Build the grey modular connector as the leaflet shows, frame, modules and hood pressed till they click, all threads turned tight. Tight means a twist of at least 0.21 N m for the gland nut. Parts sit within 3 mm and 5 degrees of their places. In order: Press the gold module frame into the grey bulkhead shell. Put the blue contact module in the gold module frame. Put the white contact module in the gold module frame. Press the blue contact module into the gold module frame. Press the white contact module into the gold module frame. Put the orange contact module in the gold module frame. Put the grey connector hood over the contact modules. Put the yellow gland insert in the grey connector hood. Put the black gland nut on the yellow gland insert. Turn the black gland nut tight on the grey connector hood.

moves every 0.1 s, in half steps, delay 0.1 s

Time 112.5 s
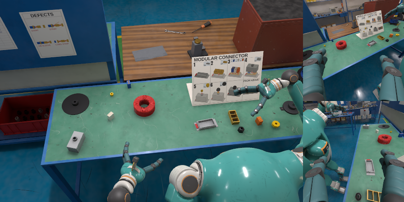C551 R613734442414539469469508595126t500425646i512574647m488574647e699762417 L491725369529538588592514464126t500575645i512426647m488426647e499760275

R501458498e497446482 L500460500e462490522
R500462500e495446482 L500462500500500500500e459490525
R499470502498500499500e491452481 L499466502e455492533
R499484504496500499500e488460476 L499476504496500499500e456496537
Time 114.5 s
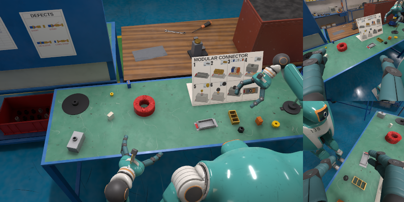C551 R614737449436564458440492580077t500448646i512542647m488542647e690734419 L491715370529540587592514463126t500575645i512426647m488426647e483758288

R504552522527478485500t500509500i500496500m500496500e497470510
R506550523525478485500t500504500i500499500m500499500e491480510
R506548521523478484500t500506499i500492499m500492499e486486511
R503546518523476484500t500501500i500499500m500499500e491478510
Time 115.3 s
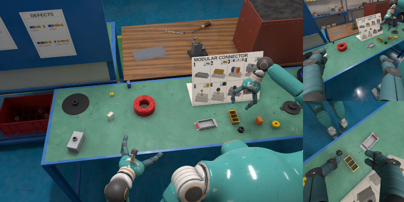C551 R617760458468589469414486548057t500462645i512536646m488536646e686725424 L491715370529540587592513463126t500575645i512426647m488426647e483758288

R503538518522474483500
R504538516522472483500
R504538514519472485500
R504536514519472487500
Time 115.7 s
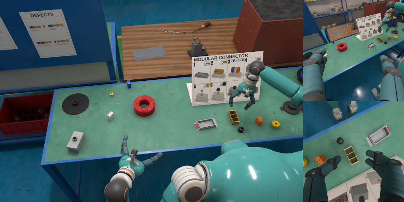C551 R618768462485596478404492527059t500461645i512538646m488538646e682725425 L491715370529540587592513463126t500575645i512426647m488426647e483758288

R502536513520470487500
R502536513520470489500
R503534509517472492500
R502532507516474494500
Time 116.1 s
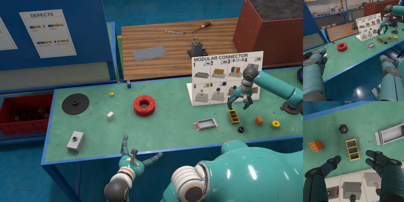C551 R620777465497599490400498505060t500461645i512538646m488538646e680726426 L491715370529540587592514463126t500575645i512426647m488426647e483758288

R501526504514480496500
R501520502511486499500
R502512501506492502500
R500506500502496501500
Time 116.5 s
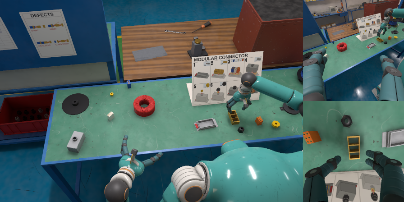C551 R620782466500600499400500491060t500461645i512538646m488538646e681728425 L491715370529540587592514463126t500575645i512426647m488426647e483758288

R500502500
hold
hold
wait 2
R499516498502500501500
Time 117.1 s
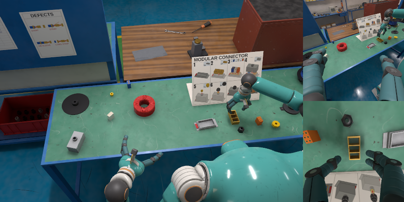C551 R620782466500600500401500490060t500461645i512538646m488538646e682729425 L491715370529540587592514463126t500575645i512426647m488426647e483758288

R497534495
R498544493500502500500
R498544493
R497542495
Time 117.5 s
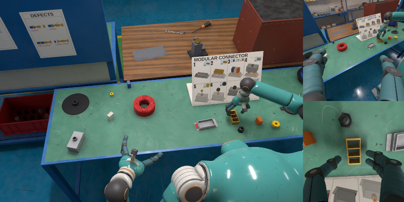C551 R620789465500600500400500490060t500461645i512538646m488538646e682732424 L491715370529540587592513463126t500575645i512426647m488426647e483758288

R499536498
R500520500
hold
hold
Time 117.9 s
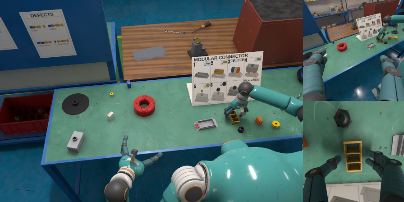C551 R619796464500600500400500491060t500461645i512538646m488538646e681736423 L491715370529540587592514463126t500575645i512426647m488426647e483758288

Rt500504500i500496500m500496500
Rt500512500i500488500m500488500
hold
Ri500493500m500493500
Rt500505499i500496499m500496499
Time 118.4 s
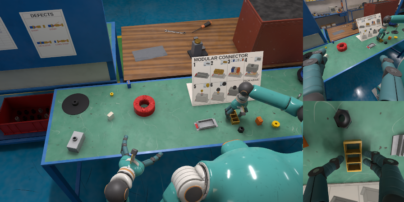C551 R619796464500600500400500490042t500470645i512529646m488529646e681736423 L491715370529540587592514463126t500575645i512426647m488426647e483758288

Rt500512497i500491498m500491498
Rt500520494i500485496m500485496
Rt500520493i500484496m500484496
Rt500521492i500483495m500483495
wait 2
R500478500500502500500t500520493
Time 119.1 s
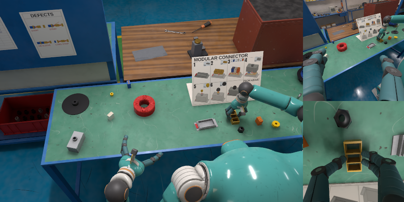C551 R619796464500600500400500491034t500474645i512526646m488526646e682736423 L491715370529540587592514463126t500575645i512426647m488426647e483758288

R498460499500508500500
R490454499500518500500e498474508
R481458494500528500500 L500500500
R473466492500534500500
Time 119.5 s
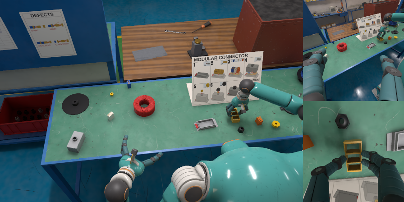C551 R619789464500600500400500497034t500474645i512526646m488526646e681732424 L491715370529540587592514463126t500575645i512426647m488426647e483758288

R465476492500536500500
R463482491500536500500
R461484491499536502500
R459488490499536502500
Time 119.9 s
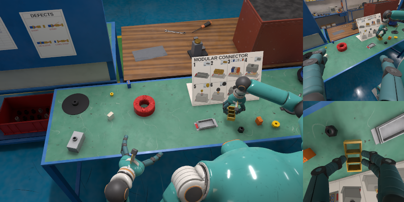C551 R612783462500600500403500524034t500474645i512526646m488526646e676731426 L491715370529540587592513463126t500575645i512426647m488426647e483758288

R457490489500536500500
R455492489500538500500
R458494488500538500500
R458496488500536500500
